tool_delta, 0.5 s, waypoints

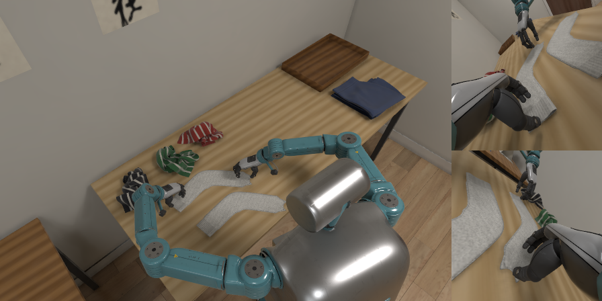R 69 1187 809, -9 100 1, -99 -9 8, 45, tips 15 17 124, 22 77 126, 4 77 125. L -234 1188 685, 6 100 7, -63 9 -77, 46, tips 15 -17 124, 21 -77 126, 4 -77 125. Base. Camera 1223, -1 78 63, 100 2 0

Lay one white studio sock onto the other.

R499498521t500500500i500500500m500500500 L500505522t500500500i500501500m500500500 B500500500
